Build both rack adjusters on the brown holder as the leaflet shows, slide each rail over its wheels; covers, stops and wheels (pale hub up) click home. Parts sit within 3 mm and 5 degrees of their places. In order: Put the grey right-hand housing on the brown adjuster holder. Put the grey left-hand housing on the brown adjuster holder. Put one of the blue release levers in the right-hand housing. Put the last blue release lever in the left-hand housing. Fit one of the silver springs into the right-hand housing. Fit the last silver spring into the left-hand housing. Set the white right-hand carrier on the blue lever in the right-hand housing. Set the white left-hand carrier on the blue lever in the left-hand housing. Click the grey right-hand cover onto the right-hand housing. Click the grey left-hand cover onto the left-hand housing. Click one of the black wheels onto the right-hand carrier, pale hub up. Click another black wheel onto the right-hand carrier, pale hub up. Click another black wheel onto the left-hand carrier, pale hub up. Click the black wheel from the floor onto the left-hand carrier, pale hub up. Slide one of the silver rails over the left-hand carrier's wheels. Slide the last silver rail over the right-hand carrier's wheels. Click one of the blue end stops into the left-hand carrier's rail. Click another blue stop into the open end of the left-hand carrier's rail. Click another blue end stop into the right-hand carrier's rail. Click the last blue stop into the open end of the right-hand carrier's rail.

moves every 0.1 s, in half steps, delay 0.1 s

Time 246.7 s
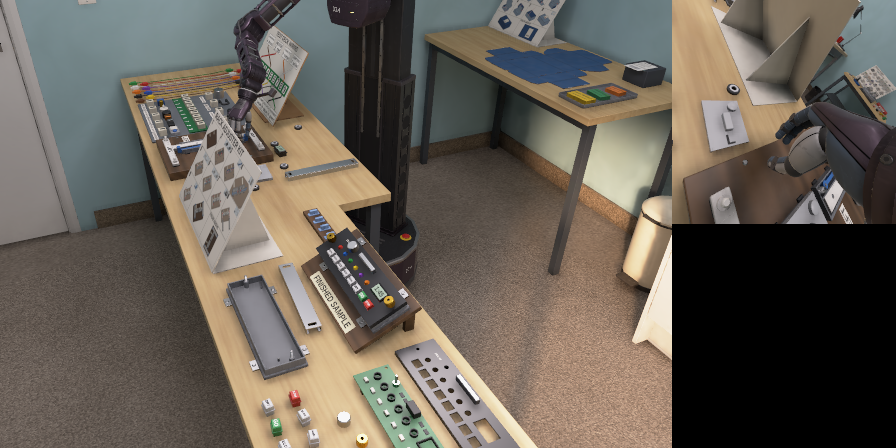C533 R423707694501600497440498420026t512520605i520558606m506559606r492534555l482533550e422648779

R536500450502554501500e548520420
R536500450502552501500e557518420
R535498453502552499500e563512420
R534500457502546499500e557498422
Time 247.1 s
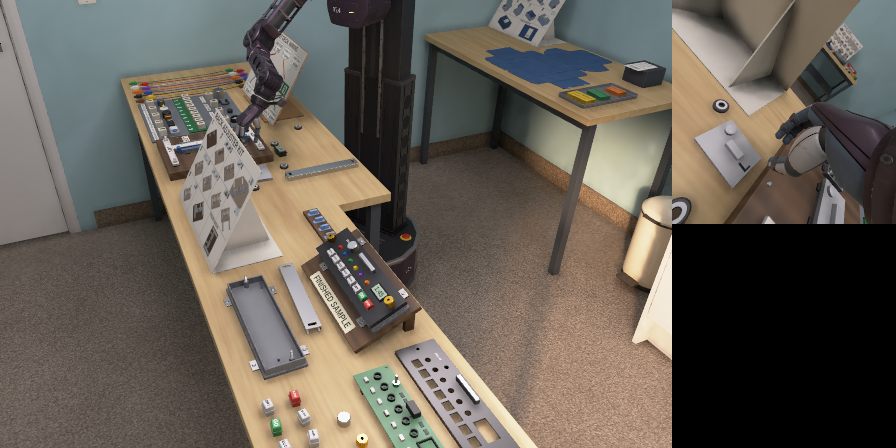C533 R429707685500600498417499444026t512520605i520558606m506559606r492534555l482533550e430651767

R528508465502536501500e541484430
R518518476502526501500e529480446
R509526489e522492469
R503528497500504500500e516502489
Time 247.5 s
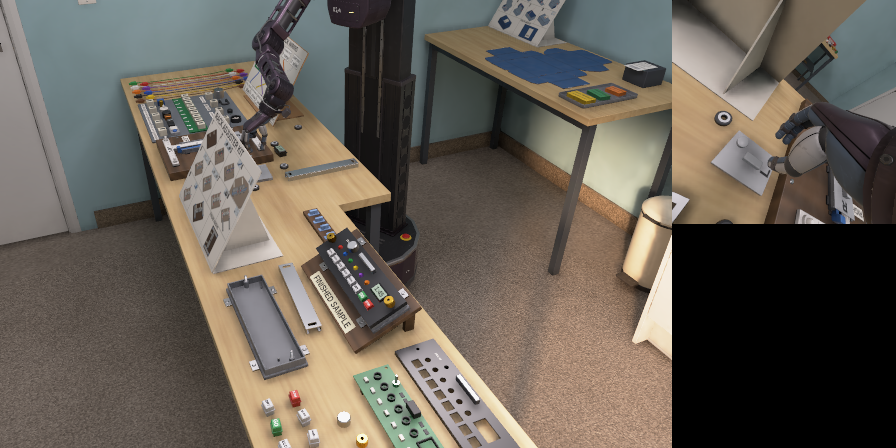C533 R433711678500600500406500466026t512520605i520558606m506559606r492534555l482533550e441649751

R502518501
hold
hold
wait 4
R504514501
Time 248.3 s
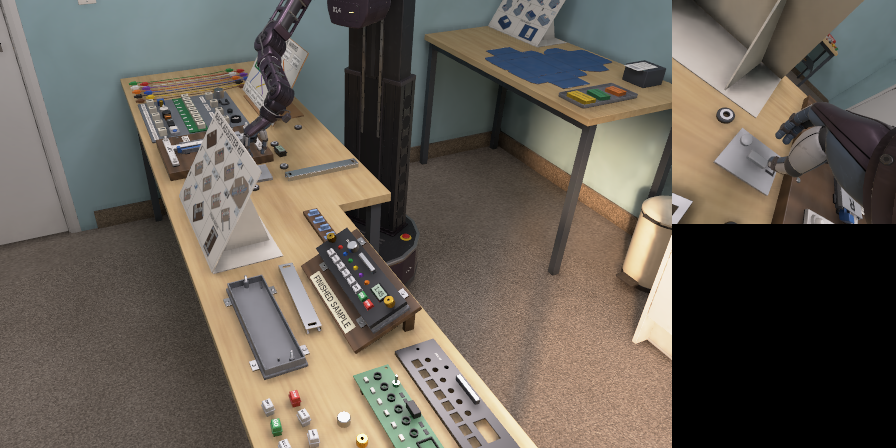C533 R433713678500600500406500466026t512520605i520558606m506559606r492534555l482533550e442649751

R506532500
R506546500
R506552500501500502500
R504546501
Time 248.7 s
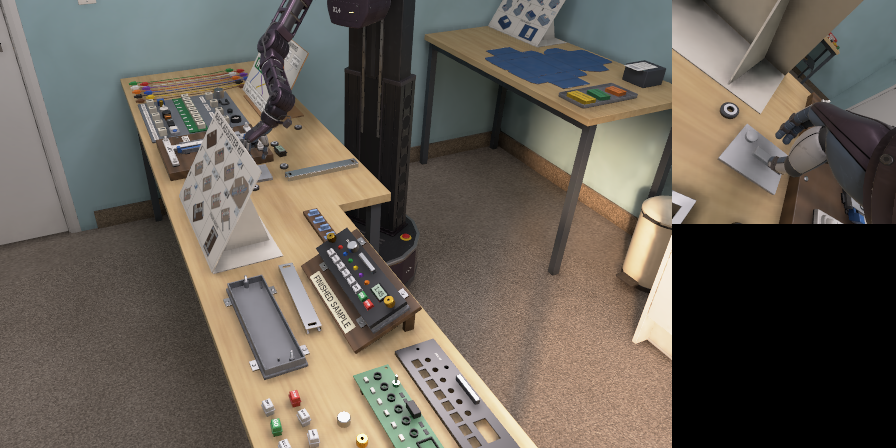C533 R434719678500600500406500466026t512520605i520558606m506559606r492534555l482533550e445651750

R502536501
R501524502
R502514501
hold
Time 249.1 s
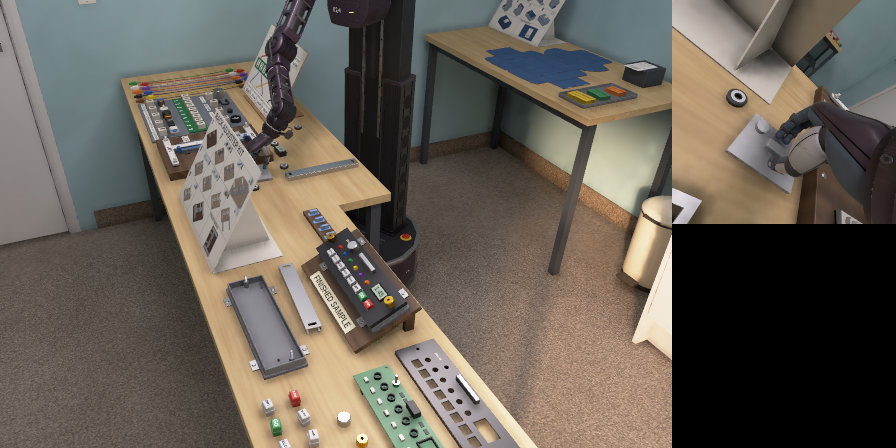C533 R434727678499600500406499466026t512520605i520558606m506559606r492534555l482533550e452652747

R502502499
R502500499
hold
Rt501507500i500493500m500494500
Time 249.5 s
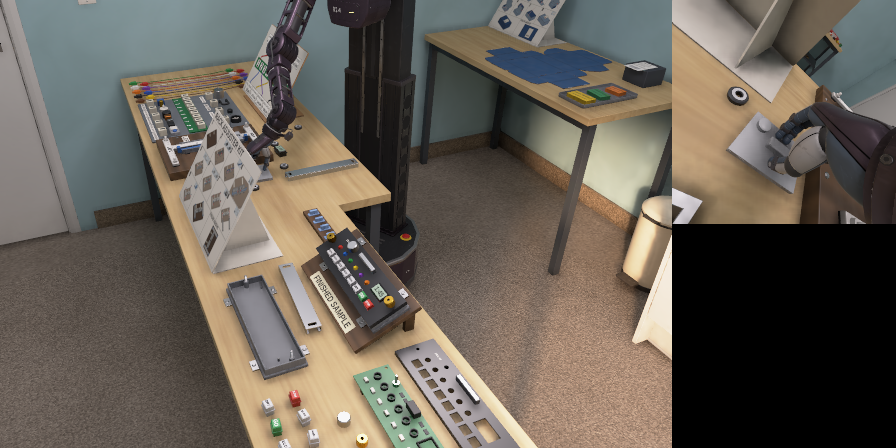C533 R434728678499600500406499466026t512520605i520558606m506559606r492534555l482533550e452652747

hold
Ri500493499m500494499
Rt500506499i500493499m500494499
Rt500505500m500494500
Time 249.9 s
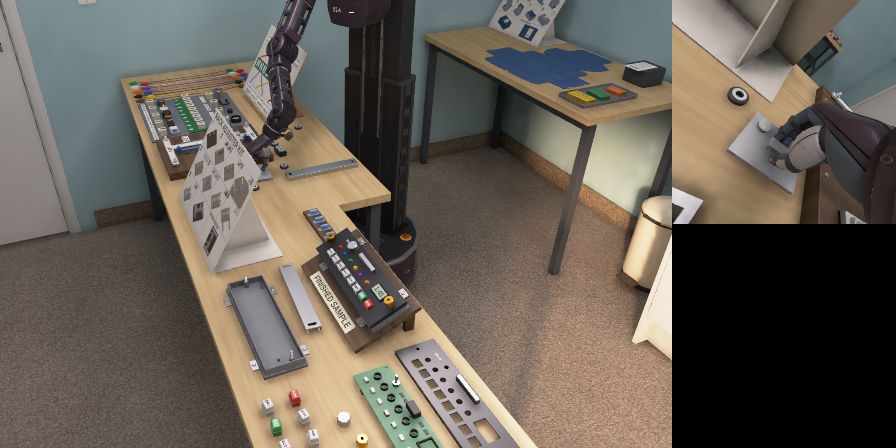C533 R434728678499600500406499466014t513526605i520552606m506553606r492534555l482533550e452652747

Rt500501500i500499500
Rt501509497i499496498m499497498
Rt502518493i498492497m499494496r500500498l500500498
Rt502524490i498489496m499491495
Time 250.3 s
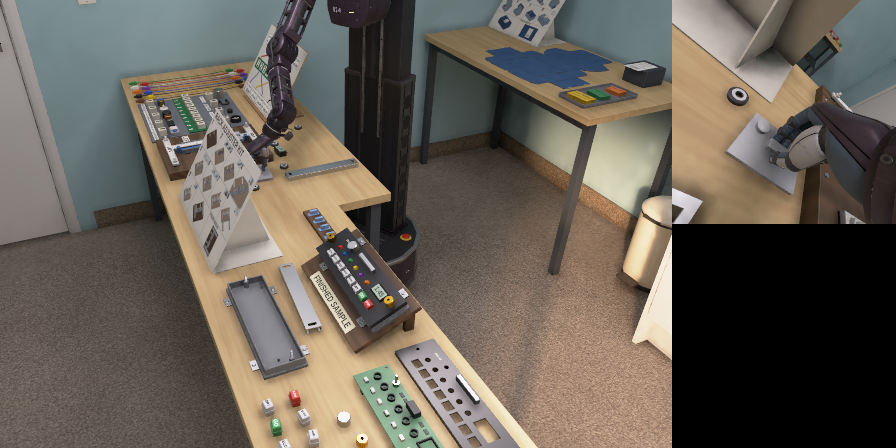C533 R434728678499600500406499466010t513527605i520550605m505550605r492534555l482533550e452652747

Rr500500497l501500498
Ri498487495m500490495l501501498
Rr500500498
Rr500500498l500500498
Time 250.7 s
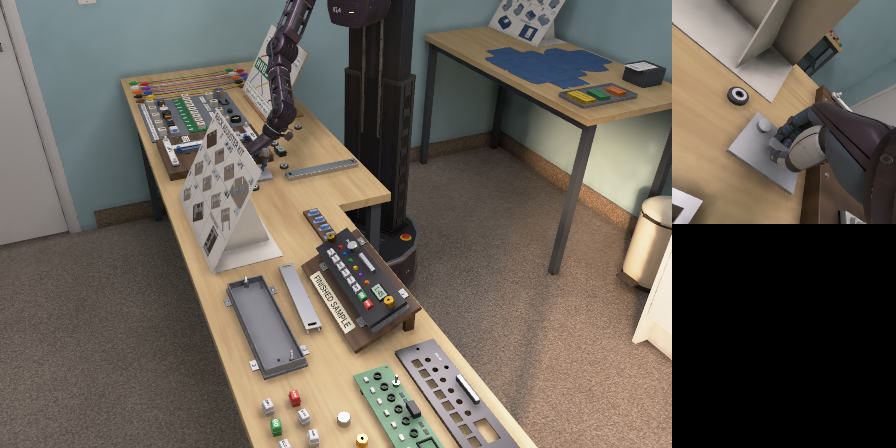C533 R434728678499600500406499466009t513528604i521549605m506550605r492534552l483533547e452652747

hold
Rr499500498l500500498
Rt503522491l501499500
hold
hold
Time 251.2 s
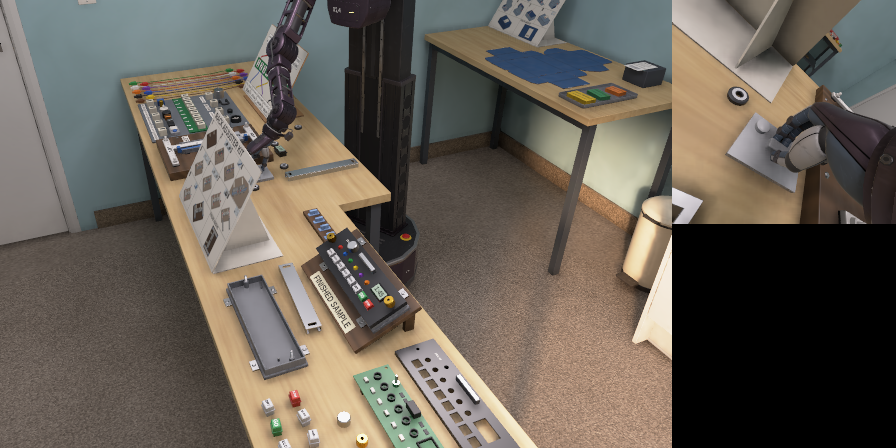C533 R434728678499600500406499466009t513528604i521549605m506550605r491534550l483532545e452652747

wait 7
R502476499
R500452500500498500500
R493426506500492500500e435484528
R485410514500484500500
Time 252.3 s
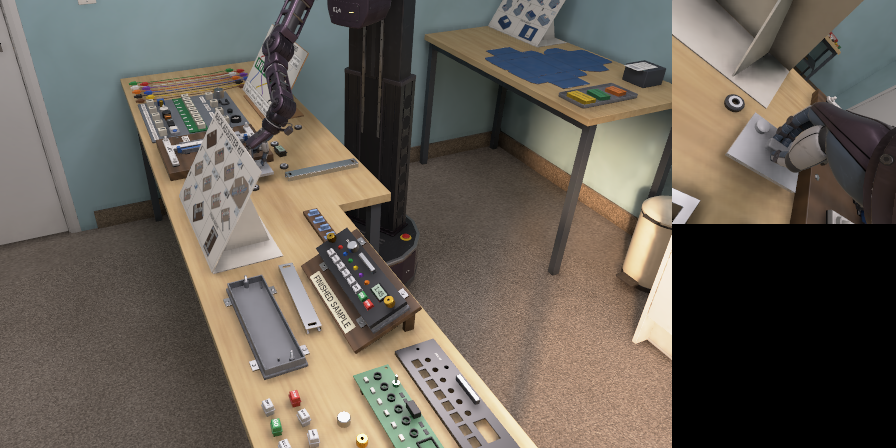C533 R434722678499600500406499465009t513528604i521549605m506550605r491534550l483532545e448652749

R469410529500470500500
R455424540502456499500
R446444546502450499500
R446460546502448499500
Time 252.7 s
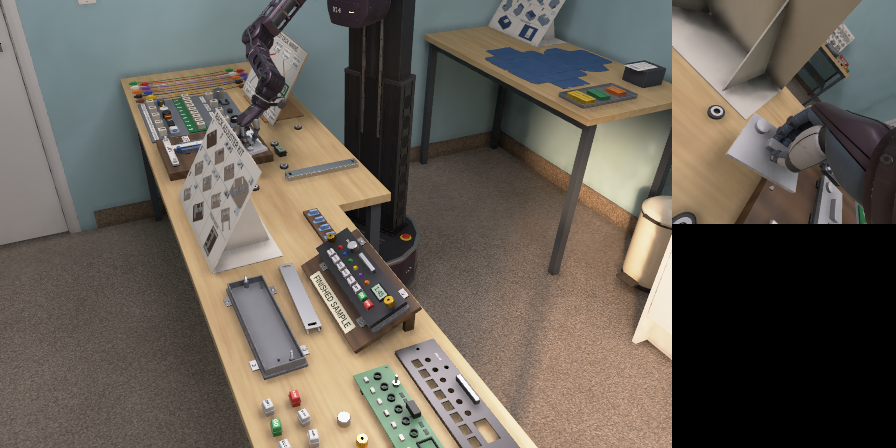C533 R425703686499600500420499440009t513528604i521549605m506550605r491534550l483532545e426645765

R446470546499446498500e430456578
R448478544499446498500e439450573
R446482546500448500500
R445482547500446500500
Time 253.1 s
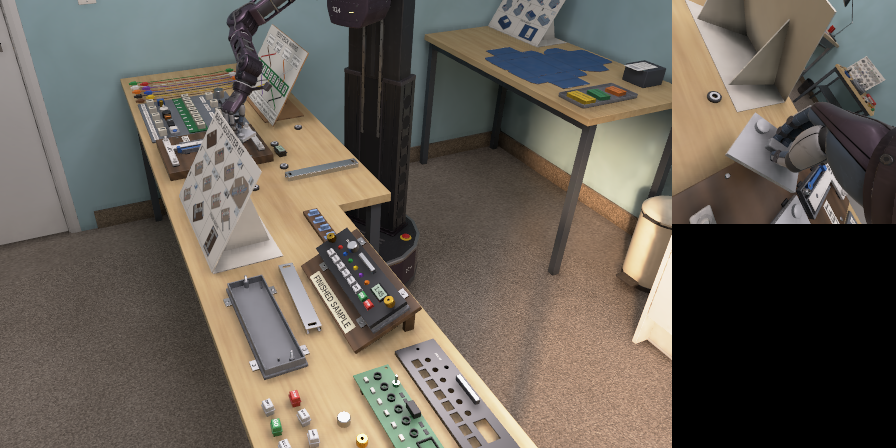C533 R415699694499600500445499417009t513528604i521549605m506550605r491534550l483532545e416638776

R446482546502446499500
R446484546502448499500
R448484546499448498500
R448482544499450498500
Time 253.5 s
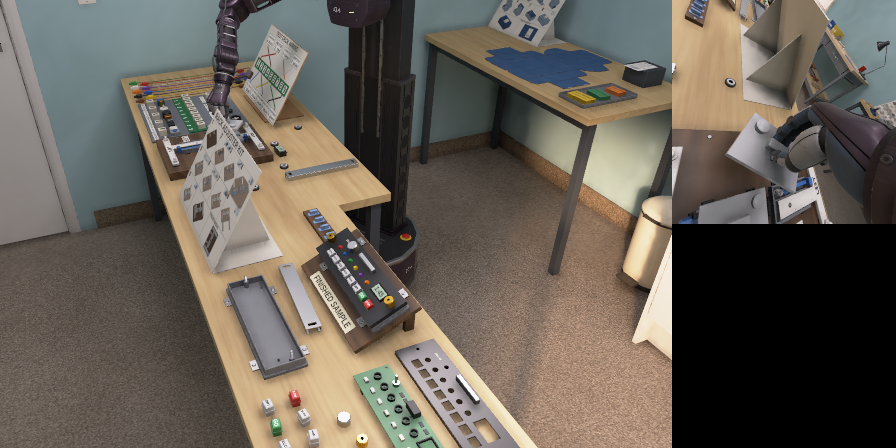C533 R403695705500600500485500401009t513528604i521549605m506550605r491534550l483532545e407625789

R447482542500452500500
R449482539500454500500
R458484535500458500500
R467488530500464500500
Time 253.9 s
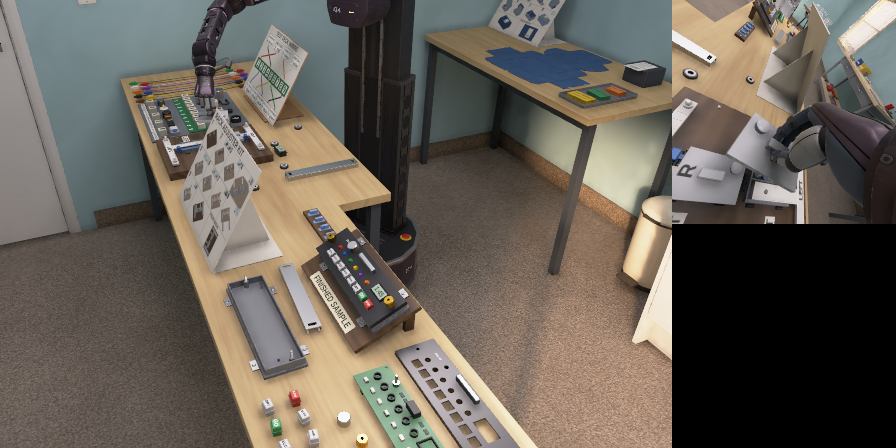C533 R392692713500600500517500401009t513528604i521549605m506550605r491534550l483532545e406621793

R477490523500472500500
R483492515500480500500
R492496508500488500500
hold
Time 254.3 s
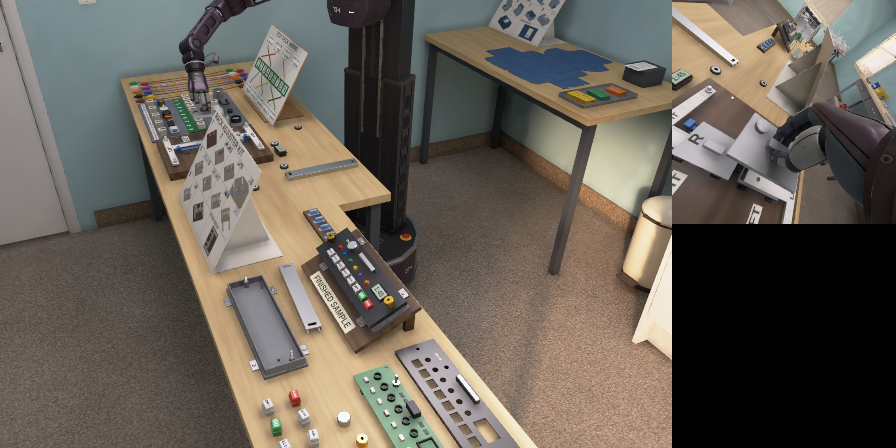C533 R387691717500600500532500405009t513528604i521549605m506550605r491534550l483532545e406623793

hold
hold
B503498500
B512492501
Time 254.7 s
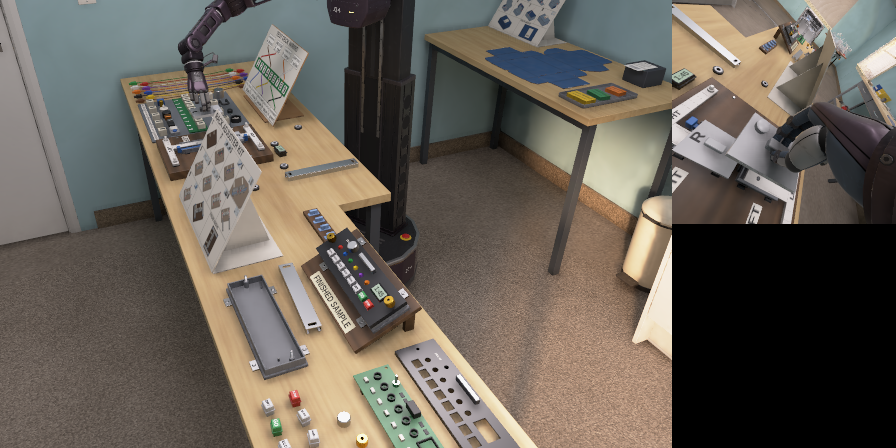C533 R387691717500600500532500405009t513528604i521549605m506550605r491534550l483532545e406623793

B524485501
B529481501
B523485501
B511493501
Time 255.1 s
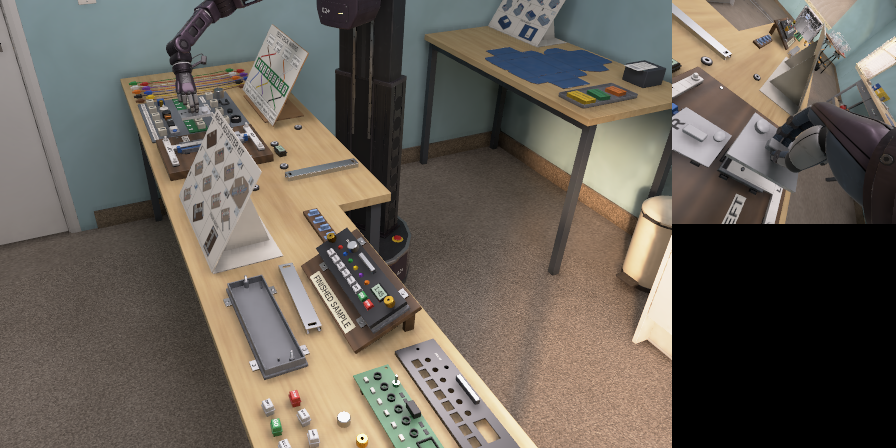C533 R374692712501600500532500405009t513528604i521549605m506550605r491534550l483532545e394623788

hold
R518486505
hold
hold
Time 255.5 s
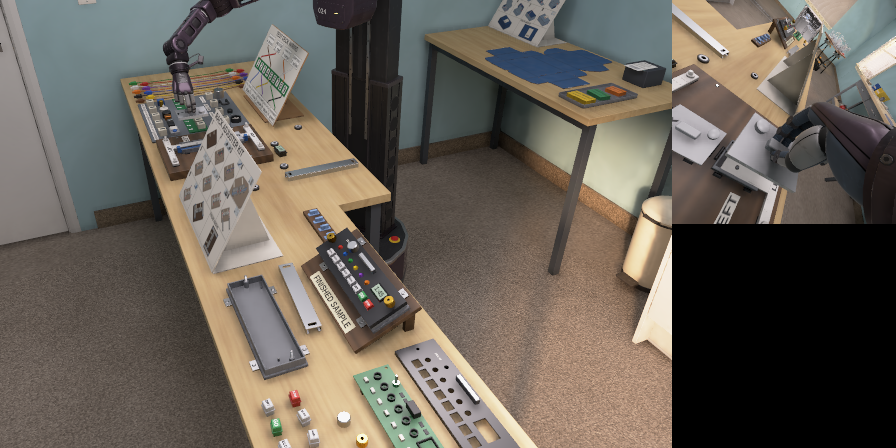C533 R376690712500600500533500405009t513528604i521549605m506550605r491534550l483532545e394623788

hold
hold
hold
hold
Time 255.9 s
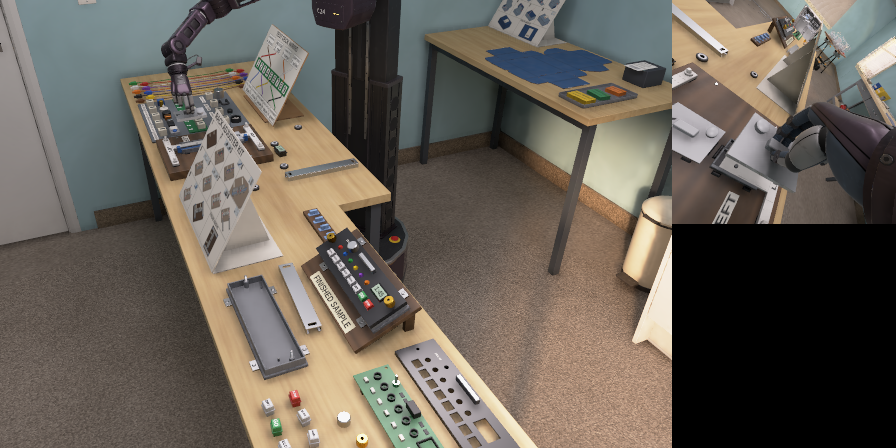C533 R375691712500600500532500405009t513528604i521549605m506550605r491534550l483532545e394623788

hold
hold
R502504499
R504516501e500518500
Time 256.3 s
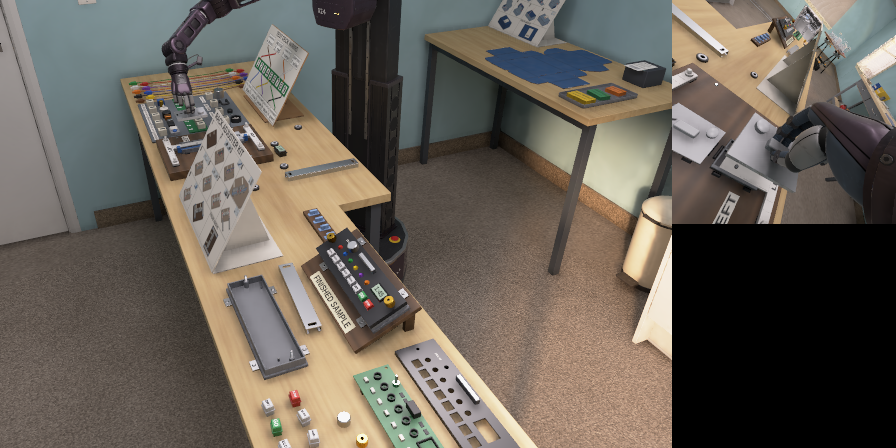C533 R375691712500600500532500405009t513528604i521549605m506550605r491534550l483532545e394623788

R504532501e500534500
R502546499e502546499
R502548499e501548498
R502546499e502546499
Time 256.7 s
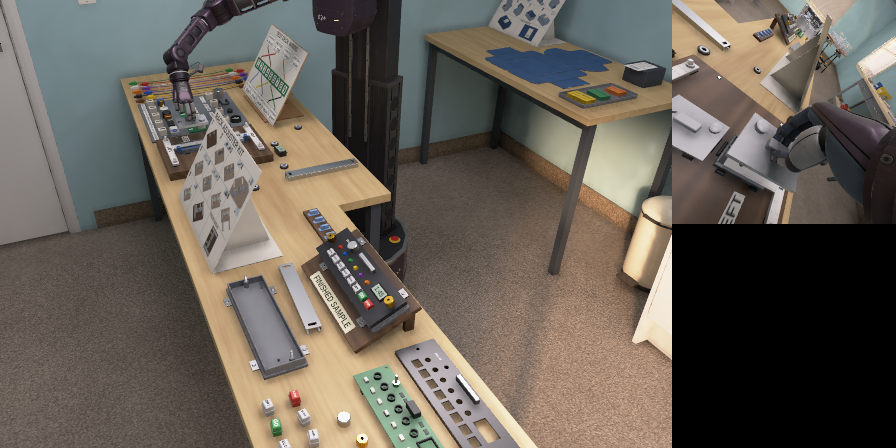C533 R375699712500600500532500405009t513528604i521549605m506550605r491534550l483532545e394629787

R502540499e500542500
R504538499e500542500
R504538501e501540502
R502536501e501536502
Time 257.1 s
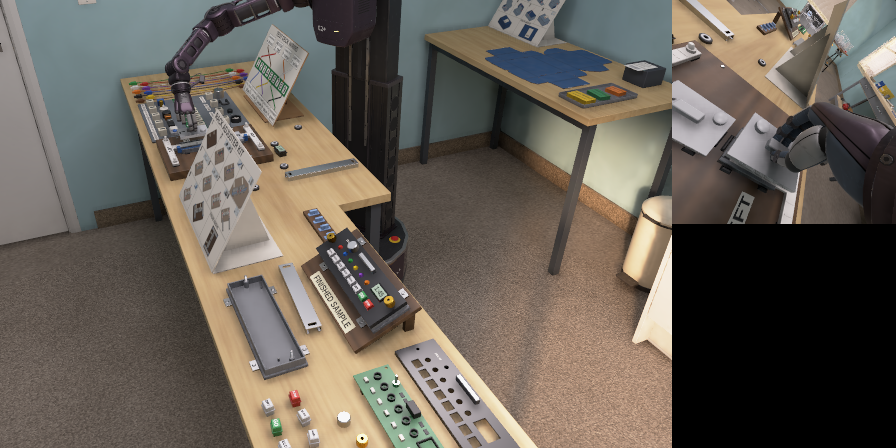C533 R375708712500600500532500405009t513528604i521549605m506550605r491534550l483532545e394638787

R502528501e499534502
R502516499e497524505
hold
hold
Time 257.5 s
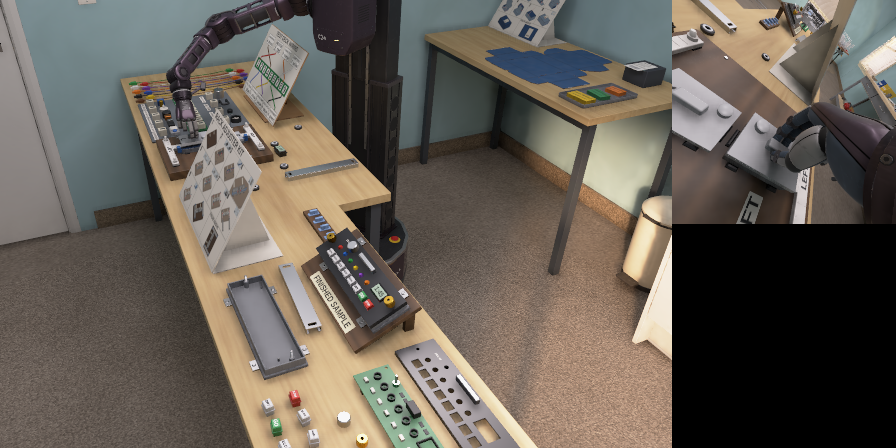C533 R375713712500600500532500405009t513528604i521549605m506550605r491534550l483532545e394645788

hold
hold
R503496503
R505494505
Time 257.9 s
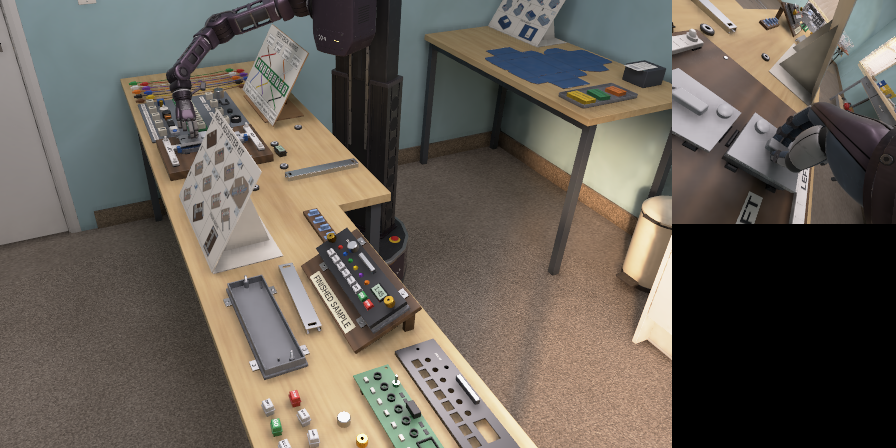C533 R375713712500600500532500405009t513528604i521549605m506550605r491534550l483532545e394645788

hold
R504496501500498500500
hold
R502498499
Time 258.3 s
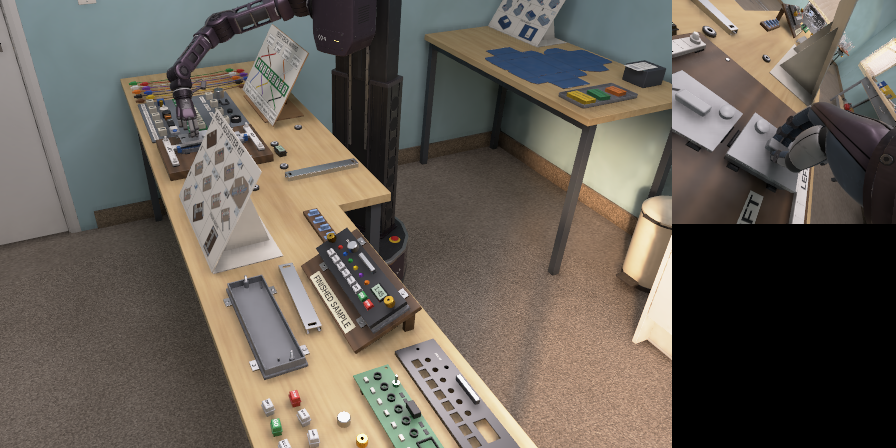C533 R376712712500600500533500406009t513528604i521549605m506550605r491534550l483532545e394645789

hold
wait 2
R504502501
R504506499
R504508499
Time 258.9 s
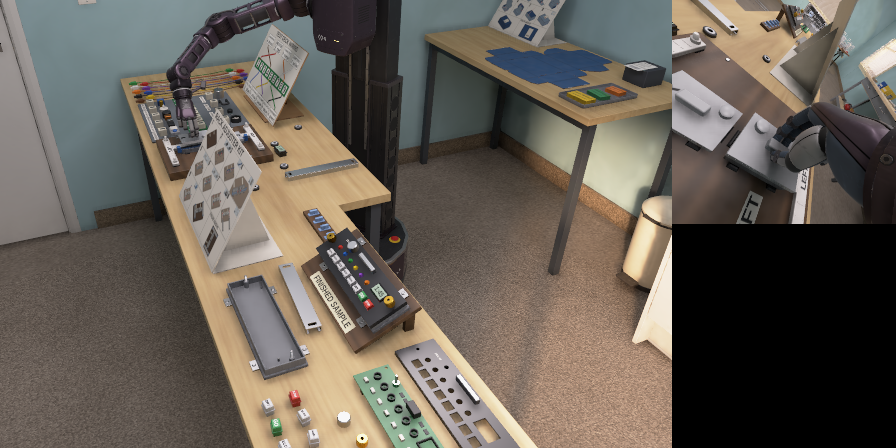C533 R376712712500600500533500406009t513528604i521549605m506550605r491534550l483532545e394645789

R502510499
R502510499
R504510499
R504508499
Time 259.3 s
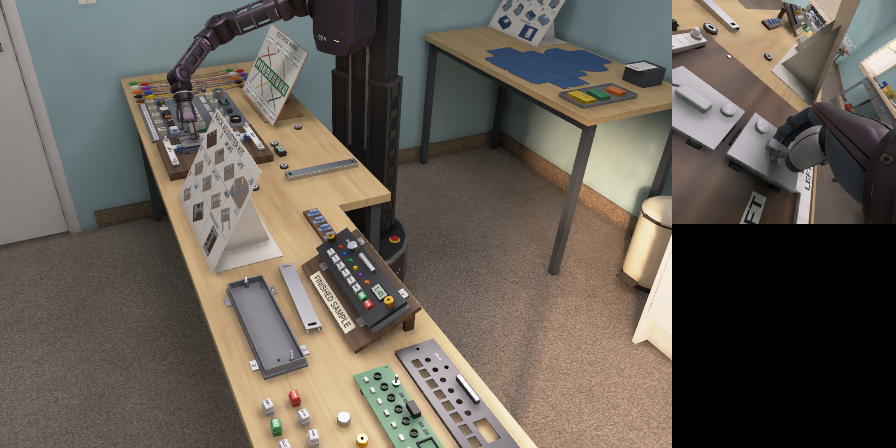C533 R376715712500600500533500406009t513528604i521549605m506550605r491534550l483532545e394646788

R504510499
R502510499
R502510501
R502508501
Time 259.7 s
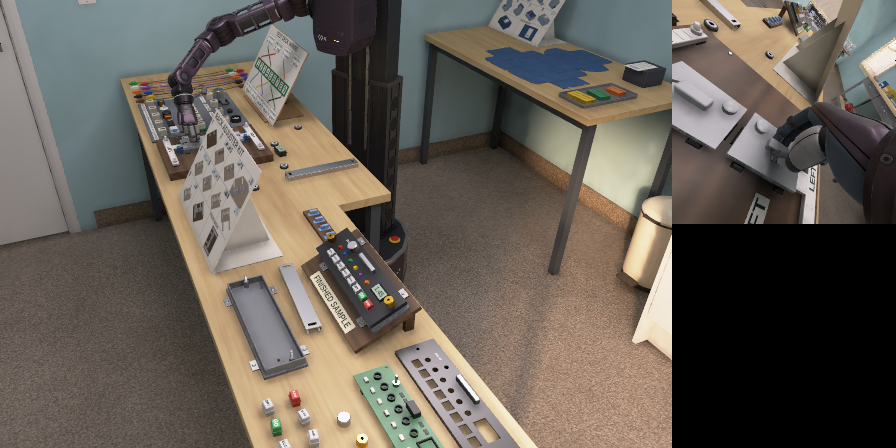C533 R376717712500600500533500406009t513528604i521549605m506550605r491534550l483532545e395648787

R502508499
R502510499
R502516499
R502518501
